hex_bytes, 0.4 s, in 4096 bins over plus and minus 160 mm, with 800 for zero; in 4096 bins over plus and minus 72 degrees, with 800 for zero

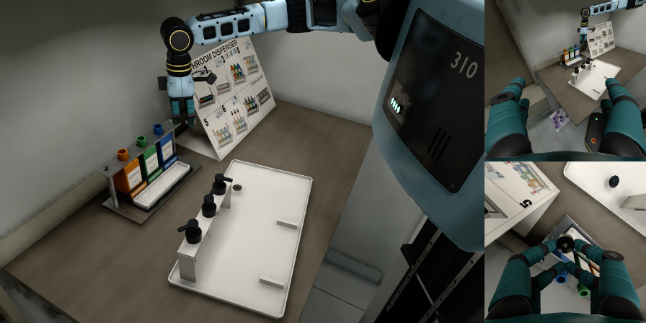R -134 473 756, 0 100 0, 25 0 -97, 20, tips 19 -18 130, 19 18 131, -19 7 127, -19 -6 127. L 44 269 52, -43 37 82, 90 8 44, 112, tips 19 66 131, 19 -66 131, -19 -66 131, -19 66 131. Base. Camera 1506, 3 63 78, 100 -5 0

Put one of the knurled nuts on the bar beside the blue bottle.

6406678547FC8018D7F3F8008008008008008008008008008008008008007FC804800800800000800800800800800800800800800800800800800800800
